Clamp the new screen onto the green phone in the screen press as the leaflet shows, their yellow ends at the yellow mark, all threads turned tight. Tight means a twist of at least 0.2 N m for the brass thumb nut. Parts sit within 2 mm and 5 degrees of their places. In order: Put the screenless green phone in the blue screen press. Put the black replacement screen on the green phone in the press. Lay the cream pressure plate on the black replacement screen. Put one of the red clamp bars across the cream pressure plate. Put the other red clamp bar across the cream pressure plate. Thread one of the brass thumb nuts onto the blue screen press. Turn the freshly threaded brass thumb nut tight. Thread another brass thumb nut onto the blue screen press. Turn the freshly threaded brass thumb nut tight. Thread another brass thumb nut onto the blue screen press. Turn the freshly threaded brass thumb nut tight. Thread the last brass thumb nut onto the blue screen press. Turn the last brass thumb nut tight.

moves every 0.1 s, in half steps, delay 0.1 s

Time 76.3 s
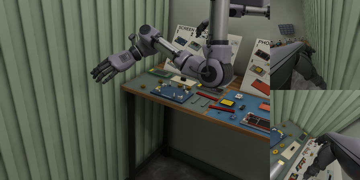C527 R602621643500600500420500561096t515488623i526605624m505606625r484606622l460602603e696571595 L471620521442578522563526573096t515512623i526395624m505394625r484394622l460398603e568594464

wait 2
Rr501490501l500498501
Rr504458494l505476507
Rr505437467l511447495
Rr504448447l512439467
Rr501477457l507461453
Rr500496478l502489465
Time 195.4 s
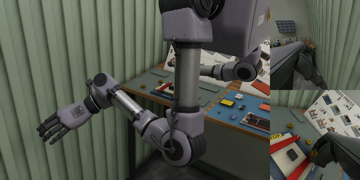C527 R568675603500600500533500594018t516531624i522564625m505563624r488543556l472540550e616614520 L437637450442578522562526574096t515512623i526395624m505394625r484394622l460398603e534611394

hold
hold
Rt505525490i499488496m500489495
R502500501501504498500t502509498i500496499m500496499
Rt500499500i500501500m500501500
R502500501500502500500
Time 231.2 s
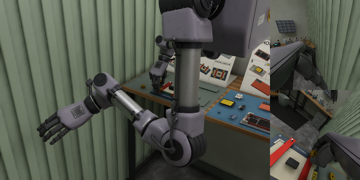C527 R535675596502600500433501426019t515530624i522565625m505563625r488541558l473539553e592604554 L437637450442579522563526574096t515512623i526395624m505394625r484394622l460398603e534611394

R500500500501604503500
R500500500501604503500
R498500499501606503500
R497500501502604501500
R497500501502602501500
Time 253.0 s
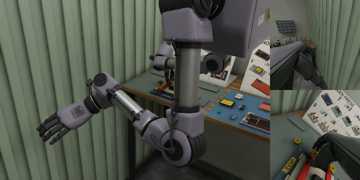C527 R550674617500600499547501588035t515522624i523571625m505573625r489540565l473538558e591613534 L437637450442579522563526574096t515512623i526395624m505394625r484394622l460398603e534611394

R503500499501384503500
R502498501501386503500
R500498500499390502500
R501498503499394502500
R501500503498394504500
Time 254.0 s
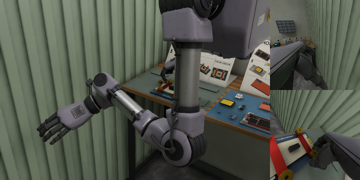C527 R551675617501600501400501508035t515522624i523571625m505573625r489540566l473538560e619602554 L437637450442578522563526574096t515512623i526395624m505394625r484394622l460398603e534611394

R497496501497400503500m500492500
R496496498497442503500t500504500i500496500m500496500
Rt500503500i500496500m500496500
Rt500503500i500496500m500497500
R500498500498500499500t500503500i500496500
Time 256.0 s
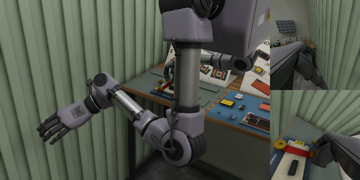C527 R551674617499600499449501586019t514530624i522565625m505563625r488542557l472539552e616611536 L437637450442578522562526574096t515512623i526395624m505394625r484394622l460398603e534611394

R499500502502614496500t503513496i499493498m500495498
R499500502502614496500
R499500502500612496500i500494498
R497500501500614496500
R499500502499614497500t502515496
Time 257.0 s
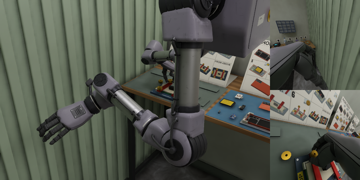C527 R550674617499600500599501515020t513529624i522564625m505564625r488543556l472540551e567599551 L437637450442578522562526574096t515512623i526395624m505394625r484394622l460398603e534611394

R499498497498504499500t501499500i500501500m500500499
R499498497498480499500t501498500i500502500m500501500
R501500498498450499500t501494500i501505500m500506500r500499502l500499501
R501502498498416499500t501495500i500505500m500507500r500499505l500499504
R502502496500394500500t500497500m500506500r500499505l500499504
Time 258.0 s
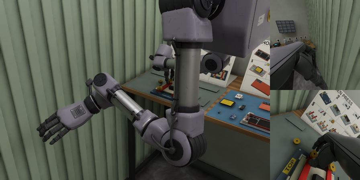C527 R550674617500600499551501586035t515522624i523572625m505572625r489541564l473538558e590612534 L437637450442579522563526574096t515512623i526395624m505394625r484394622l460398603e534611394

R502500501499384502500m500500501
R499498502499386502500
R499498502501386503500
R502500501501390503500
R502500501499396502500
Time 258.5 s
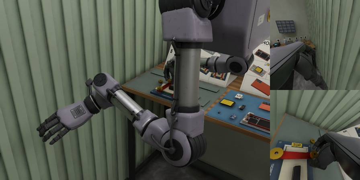C527 R550674617501600499451501587035t515522624i523572625m505572626r489540566l473538559e614611535 L437637450442579522563526574096t515512623i526395624m505394625r484394622l460398603e534611394

R501498503499396502500
R500498504498396504500
R501498503497394503500
R499498502497392501500t500501500i500499500m500498500
R498496504497390501500t500505500i500496500m500494500
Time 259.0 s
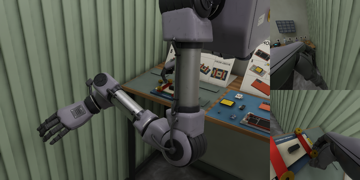C527 R551675617501600500402501521035t515522624i523572625m505572626r489540566l473538559e619603553 L437637450442578522563526574096t515512623i526395624m505394625r484394622l460398603e534611394

R497496501497392503500
R496494498497432503500t500504500i500496500m500494500
Rt500504500i500496500m500495500
Ri500496500
Rt500504500i500496500
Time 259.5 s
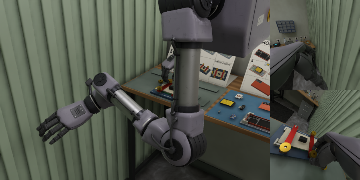C527 R551674617499600500417500445024t515527624i522567625m505565626r489540566l473538559e601597566 L437637450442578522562526574096t515512623i526395624m505394625r484394622l460398603e534611394

Rt501506498m500496498r500500499
R500500500500514500500t502513496i500494498m500493497r500500497l500500497
R502502501500534500500i500495498
R502502501500566500500t501512497i500494498m500493498r500500497
R502500501501594498500t501513497r500500497l500500498
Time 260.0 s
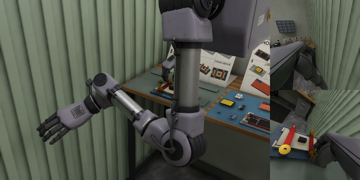C527 R551674617500600500411500454020t515529624i522565625m505563625r489540564l473538557e605598564 L437637450442578522563526574096t515512623i526395624m505394625r484394622l460398603e534611394

R501500498500608500500t501516496i499491498m500491497l500500498
R500502500500606500500t501518495i499490497m500490496r500500497l500500498
R500502500501604503500t502516495r500501497l500501498
R500500500502604501500t502514496i499492498m500492497l500501498
R500500500502606501500t501513496i500494498m500493497r500501497l500501498
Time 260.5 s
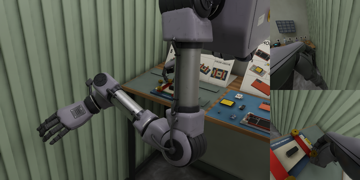C527 R551674617501600499409501541019t515529624i522564625m505562625r489541559l473538554e621605548 L437637450442579522563526574096t515512623i526395624m505394625r484394622l460398603e534611394

R498500499503608499500t501512497m500494498r500501498l500501498
R498502499503610499500t501511497i500494499r500501498
R498502499503614499500r500501499l500501499
R498500499501616498500r500501499
R497502501502614496500i500495498
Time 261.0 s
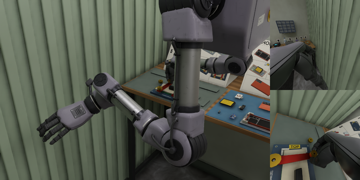C527 R551674617499600499484501599019t514529624i522564625m505562625r488542556l472540551e608613532 L437637450442578522562526574096t515512623i526395624m505394625r484394622l460398603e534611394

R497502501502614496500t501510497m500495498
R498500499499614497500t502510498i500497499
R498500499499614497500t502511497
R499500502499612497500t503514497i500494499m500493498
R497500501499614497500t501507498i500497499m500497499
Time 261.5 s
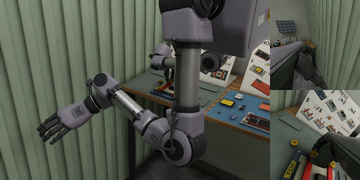C527 R551674617499600500569501572020t514528624i522564625m505562625r488543556l472540551e582610538 L437637450442578522562526574096t515512623i526395624m505394625r484394622l460398603e534611394

R499500502499608497500t500499500i500500499m500499500
R499498502499590497500i500501500m500501500
R498498499498550499500t501499500i500501500
R499498497498512499500t501499500i500501500m500500499
R500500496498484499500i500502500m500500499
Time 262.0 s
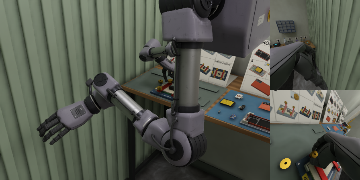C527 R551674618500600501600500490023t513527624i522565625m505565626r488543556l472540551e563594556 L437637450442578522562526574096t515512623i526395624m505394625r484394622l460398603e534611394

R499500497498458499500t500495500i500505500m500504499r500500501
R500500500500424500500t500495500i501506500m500508499r500498505l500499504
R502502501500398500500t501496500m500508499r500497506
R503502497500386500500t501499500m500504500r500497507l500499505
R501500498502386501500i500501501m500500501r500499505l500499504
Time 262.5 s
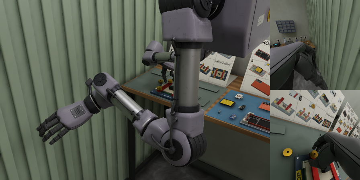C527 R550674617500600499593500537035t514522624i523571625m505572624r488541560l473539554e574605544 L437637450442578522562526574096t515512623i526395624m505394625r484394622l460398603e534611394

R500500500501386503500r500500504l500499504
R500502500501386503500
R502500501501386503500
R500500500501388503500r500500501
R501498503501384503500
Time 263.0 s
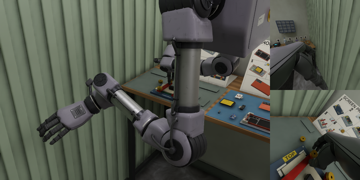C527 R550675617501600499516501599035t515522624i523572626m505572625r489540565l473538559e599614532 L437637450442579522563526574096t515512623i526395624m505394625r484394622l460398603e534611394

R501498503501388503500
R501498503500392504500
R499500502498396504500
R499498502499398502500
R501498503499398502500
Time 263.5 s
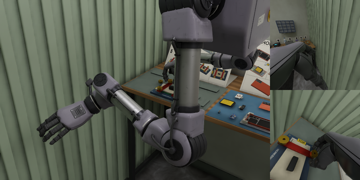C527 R551675617501600500431501573035t515522624i523572626m505572625r489540566l473538559e619609541 L437637450442579522563526574096t515512623i526395624m505394625r484394622l460398603e534611394

R501498503497394501500
R500498504497392503500i500498500m500499500
R497496503497388503500t500504501i499494500m500495500
R497496503497392503500m500495500
R500496496496424500500t500505500i500497499m500495500
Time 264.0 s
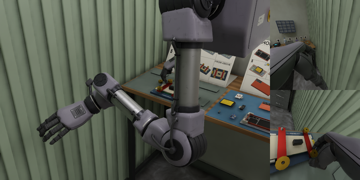C527 R551675618501600502403501476034t515522624i523573626m505571625r489540566l473538559e612600560 L437637450442578522562526574096t515512623i526395624m505394625r484394622l460398603e534611394

R500496496497468501500t500506500m500495500
Rt500505498i500496499m500498499
Rt501511497i499491499m500496498r500500498l500500498
Rt502514495i499489498m500495497r500500497
Rt502511497i499494498m500496498l500500497
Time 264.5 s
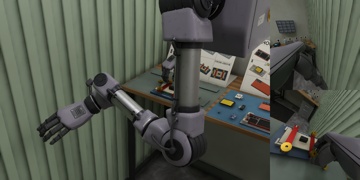C527 R551674617499600500417500444023t514528624i522567625m505565625r489540566l473538559e601596566 L437637450442578522562526574096t515512623i526395624m505394625r484394622l460398603e534611394

Rt502513496i499493498m500495498r500500497
Rr500500497l500500498
Rt502514496l500500498
Ri499492498r500500497l500500498
Rt502515496l500501498
Rr500501497l500501498
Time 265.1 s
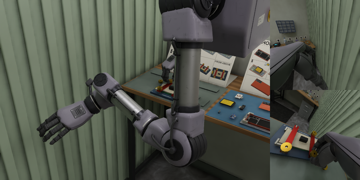C527 R551674617500600500417500445020t514529624i522565625m505564624r489540560l473538554e600596566 L437637450442578522562526574096t515512623i526395624m505394625r484394622l460398603e534611394

R497500501500506500500t502516496i499492498l500501498
R497500501500518500500t503517495m500495498r500501498l500501498
R500500500500542500500t503519494i499490497m500494498r500501498
R500500500501576498500r500501499l500501499
R500500500501600498500r500502499
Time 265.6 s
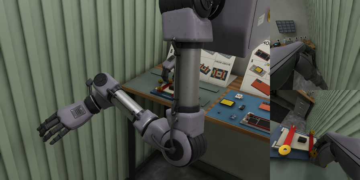C527 R551675617500600500410500457019t515529624i522565625m505563624r488541557l472540551e605598564 L437637450442578522563526574096t515512623i526395624m505394625r484394622l460398603e534611394

R498500499500606500500t502518494
R498500499501604503500
R498500499503604503500
R498500499502604501500t503517495
R497500501503608499500
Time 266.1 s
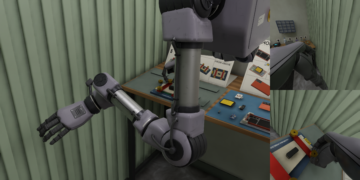C527 R551674617500600499411501546019t514530624i522565625m505564624r488543556l472540551e621606546 L437637450442579522563526574096t515512623i526395624m505394625r484394622l460398603e534611394

R497500501503608499500
R497500501501612498500
R497500501502610496500t503516495i499491497m500495498
R497500501502614496500
R497500501502614496500t503515495
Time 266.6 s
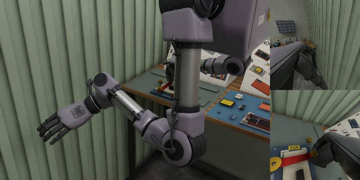C527 R551674617499600499491501600019t514530624i522564625m505564624r488543556l472540551e607613532 L437637450442578522562526574096t515512623i526395624m505394625r484394622l460398603e534611394

R499500502500614496500t503516495
R499500502500614496500
R497500501499616497500t504519494i499490497m500494498
R499498502499616497500t503516495i499491497m500495498
R499498502497612497500t501507498i500496499m500498499
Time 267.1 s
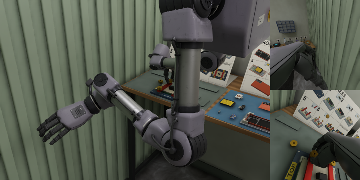C527 R550675617498600500581501559019t514529624i522564625m505563624r488543556l472540551e581609539 L437637450442578522562526574096t515512623i526395624m505394625r484394622l460398603e534611394

R499498502497608497500t500499500i500501500m500501500
R500498500497578497500
R501498498496536498500t501499500i500501500
R500498496498500499500t501499500i500501500m500499500
R499498497498476499500t501498500i500502500m500501500
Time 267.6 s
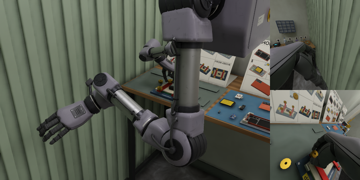C527 R550675617499600500599501488023t513528624i522566625m505566625r488543556l472540551e563594556 L437637450442578522562526574096t515512623i526395624m505394625r484394622l460398603e534611394

R499500497498442499500t501495500i500505500m500505500r500499502l500499502
R500502500500412500500m500506500r500498506l500499504
R503502497500392500500i500504500m500505500r500497506l500499504
R503502497500386500500m500502500r500498507l500499505
R500500500502384501500l500499504
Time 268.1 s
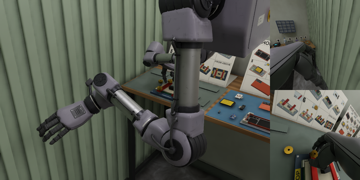C527 R550675617499600499590501544033t515523624i523571625m505572625r488541561l473539554e576606543 L437637450442579522562526574096t515512623i526395624m505394625r484394622l460398603e534611394

R500500500502384501500r500500503l500499504
R503500499502386501500r500500502
R502500501501384503500
R502500501501386503500
R500498500501386503500
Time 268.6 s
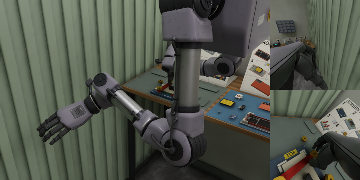C527 R550675617501600499507501600035t515522624i523572625m505572625r489540566l473538559e602614531 L437637450442579522563526574096t515512623i526395624m505394625r484394622l460398603e534611394

R502498501501388503500
R501500503499394502500
R501500503499394502500
R501498503499394502500
R501498503499394502500
